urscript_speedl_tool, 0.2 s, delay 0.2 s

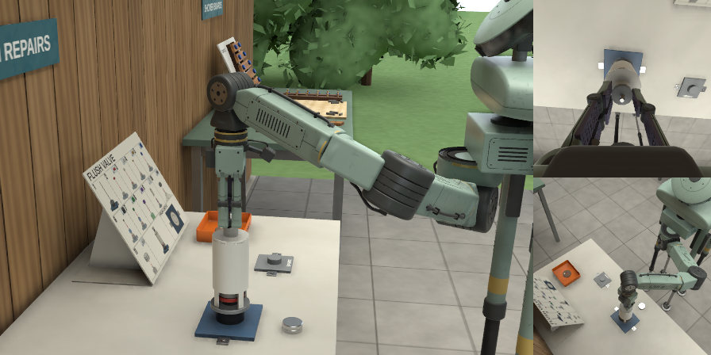R -62 454 1244, 0 100 0, 3 0 100, 32. Base. Camera 691, 1 29 96, 100 -2 0

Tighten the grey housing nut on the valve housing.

speedl(in_tool([0.000, 0.000, 0.000, 0.00, 0.01, 2.04]), a=5)
rq_move(211)
set_base([0.000, 0.000, 0.00])
